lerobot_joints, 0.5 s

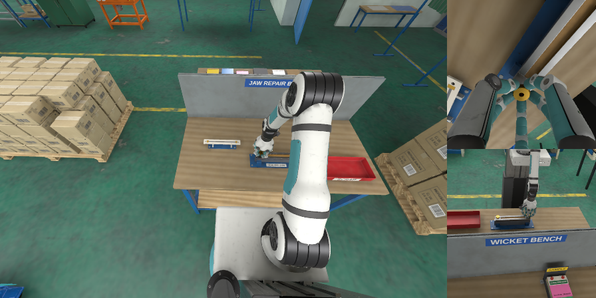R joints 4 45 107 0 27 -165, 561 -30 103, 0 0 -100, -95 32 0, 22, tips 0 -19 145, 19 -6 146, 11 15 145, -11 15 146, -18 -6 146. Torso joints 869. Base. Camera 15 189 944, 56 1 -83, 3 -100 0
{"j1.pos": 3.7, "j2.pos": 45.3, "j3.pos": 107.3, "j4.pos": 0.4, "j5.pos": 27.1, "j6.pos": -165.4, "grip.pos": 14, "thumb_x.pos": 0.0, "thumb_y.pos": -19.3, "thumb_z.pos": 145.4, "index_x.pos": 19.3, "index_y.pos": -6.3, "index_z.pos": 145.7, "middle_x.pos": 11.4, "middle_y.pos": 15.3, "middle_z.pos": 145.4, "ring_x.pos": -11.2, "ring_y.pos": 15.5, "ring_z.pos": 145.7, "little_x.pos": -18.5, "little_y.pos": -5.5, "little_z.pos": 145.9, "t1.pos": 869.2, "forward.pos": 0.0, "left.pos": 0.0, "turn_left.pos": 0.0}

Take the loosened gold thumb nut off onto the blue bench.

{"j1.pos": 3.6, "j2.pos": 43.6, "j3.pos": 106.8, "j4.pos": 0.3, "j5.pos": 29.4, "j6.pos": -160.7, "grip.pos": 5, "thumb_x.pos": 0.0, "thumb_y.pos": -9.8, "thumb_z.pos": 140.4, "index_x.pos": 3.9, "index_y.pos": -2.3, "index_z.pos": 137.3, "middle_x.pos": 2.4, "middle_y.pos": 5.9, "middle_z.pos": 138.9, "ring_x.pos": -1.2, "ring_y.pos": 5.5, "ring_z.pos": 138.1, "little_x.pos": -2.9, "little_y.pos": -3.8, "little_z.pos": 137.0, "t1.pos": 869.2, "forward.pos": -0.1, "left.pos": -0.1, "turn_left.pos": 0.0}
